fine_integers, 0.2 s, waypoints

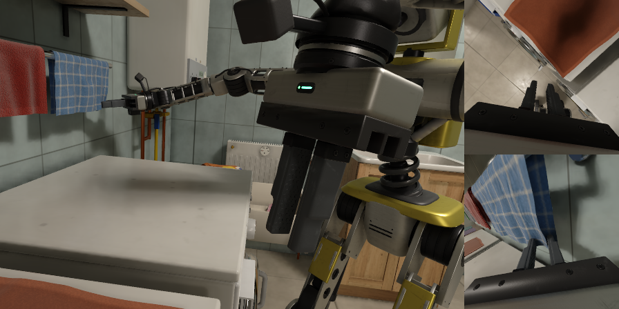R 530 -723 1044, 99 -3 -12, -3 -100 0, 24. L 611 169 1017, 18 -4 -98, -19 -98 0, 20. Base. Camera 786 304 1120, -61 -77 -22, -79 61 8
52957,-72301,104350,23373,-343,20739,2370,61099,16851,101719,30962,-3014,2785,2012,0,0,0

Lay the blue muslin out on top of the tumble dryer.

52954,-72310,104348,23373,-345,20737,2670,61106,16846,101719,30962,-3015,2786,2012,-2,-3,-3
